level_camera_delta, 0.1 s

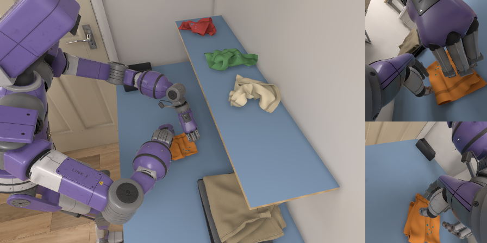R -90 883 634, 19 97 14, -17 -10 98, 30, tips 16 24 124, 21 69 125, 4 70 125, -13 70 122. L 10 883 662, 19 98 9, -33 -3 94, 30, tips 15 -24 124, 21 -69 125, 4 -69 126, -13 -70 122. Base. Camera 1700, -2 76 65, 100 3 0

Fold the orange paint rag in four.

R494500522496500499499t500500500i500501500m500500499 L494501522497500499500t500500500i500500500m500500500r500500500 B500500500
